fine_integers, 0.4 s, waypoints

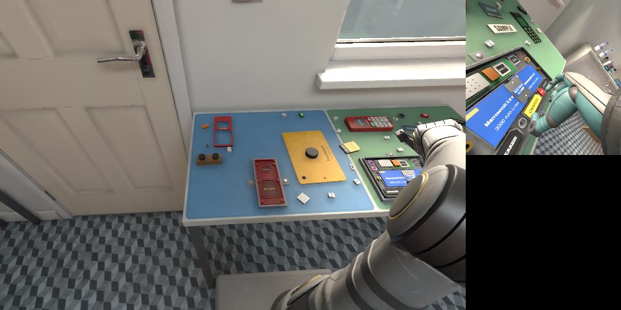R 327 -360 836, 0 0 -100, 2 -100 0, 34, tips 13 7 93, 13 71 93, 6 36 62. Base. Head -3 48. Camera 18 154 1326, 67 -4 -74, -5 -100 0
32674,-35964,83582,31403,314,50,3383,1250,734,9252,1276,7129,9298,565,3624,6161,0,0,0,-532,8385

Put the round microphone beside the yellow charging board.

32853,-35558,84152,31404,453,43,3064,1250,1035,9052,1276,6830,9098,565,3627,6131,-4,11,0,-560,8386
